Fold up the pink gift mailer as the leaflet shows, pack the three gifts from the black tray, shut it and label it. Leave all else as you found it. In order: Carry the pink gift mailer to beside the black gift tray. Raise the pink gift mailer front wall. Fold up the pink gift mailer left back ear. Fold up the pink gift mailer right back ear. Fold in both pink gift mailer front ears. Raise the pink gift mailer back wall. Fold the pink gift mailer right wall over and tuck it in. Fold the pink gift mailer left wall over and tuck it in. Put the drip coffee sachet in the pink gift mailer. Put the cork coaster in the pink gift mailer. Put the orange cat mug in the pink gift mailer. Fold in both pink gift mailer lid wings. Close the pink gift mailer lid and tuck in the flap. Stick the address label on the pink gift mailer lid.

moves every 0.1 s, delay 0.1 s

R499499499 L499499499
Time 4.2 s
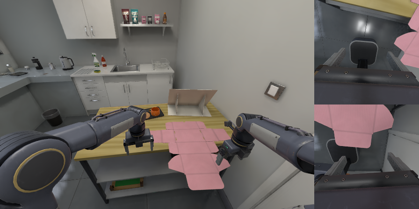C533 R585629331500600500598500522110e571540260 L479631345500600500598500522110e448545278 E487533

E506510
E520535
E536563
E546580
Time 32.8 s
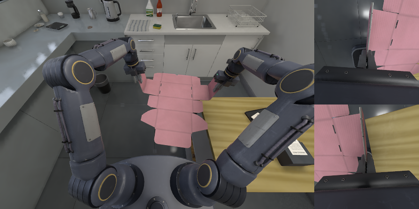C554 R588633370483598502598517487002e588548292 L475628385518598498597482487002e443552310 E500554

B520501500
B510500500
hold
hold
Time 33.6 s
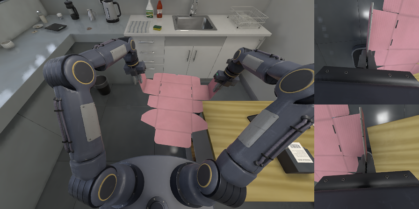C554 R588633370483598502598517487002e588549295 L475628385518598498597482487002e443552312 E500554

hold
R508499500500499500500 L507499495500499500500
R517499501500498499500 L516500492500498500500
R528500502500496498500 L527499488500496500500
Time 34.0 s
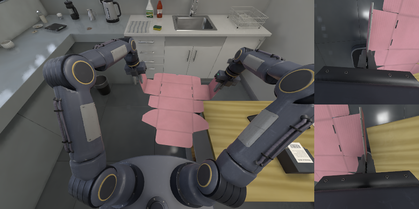C554 R592632371483598502598517489002e589550296 L479629384519598498598481489002e445551312 E500554

R535500503500495497500 L534499484500495500500
R542501503500494497500 L542500480500494501500
R546503503500494497500 L546503477500494501500
R548506501500494497500 L548506475500494500500
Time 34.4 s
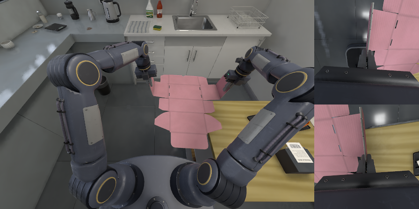C554 R606633373486599500599515496002e592554299 L493629377518598500598482496002e450549309 E500554

R550508499500493497500 L550508472500493500500
R549509496500493497500 L551510469500493500500
R548511494500494496500 L550512468500494500500
R546514493500494496500 L548514467500494500500
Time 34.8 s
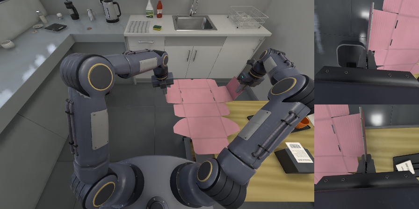C554 R628637372488599499599512506002e598563303 L515633366518598502598482506002e460546306 E500554

R546517489499493496500 L549518461498494499500
R540520489500494497500 L543520465499494500500
R537523487501495497500 L540524466499495500500
R529526487501496497500 L532526471500496500500
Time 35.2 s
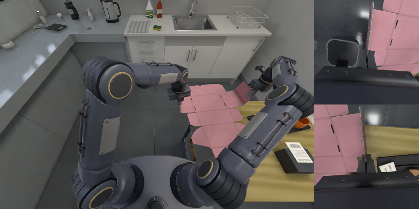C554 R648647368493600498598508516002e607576306 L538643350518598504597482516002e476547301 E500554

R522528488501497497500 L524529475500497500500
R512527492 L513528484
R505526496500499498500 L505528491499499500500
R501523498 L500524496
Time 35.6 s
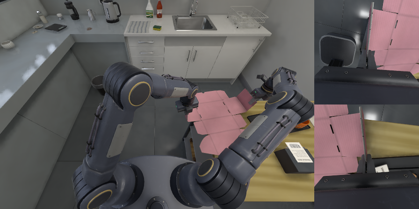C554 R655658365494600498598506519002e610580306 L545654343518598505596481519002e483550300 E500554

R500516499501500499500 L498517499
R499508499 L498508499
hold
hold
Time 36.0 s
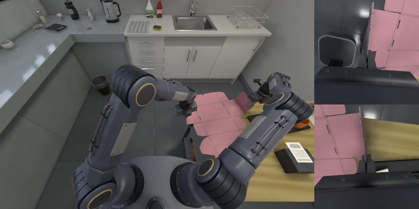C554 R655664364496600498598505520002e611583306 L545660342518598505596482519002e486553302 E500554

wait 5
R499499499501500501540 L499500498500500500540
R499499499501500501540 L499500498500500500540
R499499499500500500540 L499499499500500500540
R499499499500500500540 L499499499500500500540
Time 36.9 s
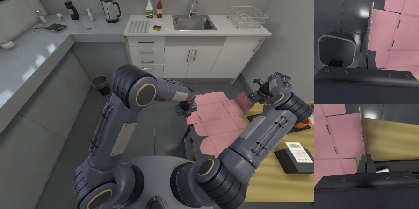C554 R655664364495600498598505520008e611584306 L545661342518598505596482519006e486553302 E500554

R499499499501500500540 L499499499500500500540
R499499499501500500540 L499499499500500500540
R499498499500500500540 L499499499500500500540
R499499499500500500540 L499499499500500500540
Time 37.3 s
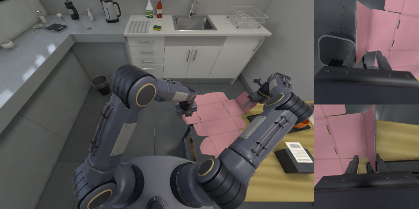C554 R655664365495600499598505520046e611584306 L545660342518598505596482519059e486553302 E500554

R499499499500500500539 L499500499500500500526
hold
L499499499
hold
